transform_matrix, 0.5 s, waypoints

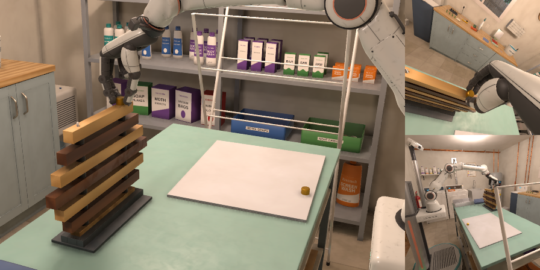R 839 -43 311, 0 2 -100, 98 -20 0, 16, tips 20 48 177, 34 85 178, 9 86 177, -14 59 81, -30 58 73. Base. Camera 221 1047 664, 32 -88 -34, -94 -35 2
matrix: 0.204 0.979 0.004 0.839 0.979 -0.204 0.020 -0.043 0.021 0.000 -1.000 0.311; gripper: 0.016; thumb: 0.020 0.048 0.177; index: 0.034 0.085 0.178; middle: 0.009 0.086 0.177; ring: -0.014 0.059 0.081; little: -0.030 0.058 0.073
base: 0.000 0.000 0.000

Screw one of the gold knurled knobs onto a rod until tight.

matrix: 0.773 0.635 0.010 0.840 0.635 -0.773 0.005 -0.041 0.011 0.003 -1.000 0.311; gripper: 0.001; thumb: 0.023 0.058 0.174; index: 0.033 0.081 0.176; middle: 0.009 0.081 0.176; ring: -0.015 0.062 0.079; little: -0.030 0.059 0.072
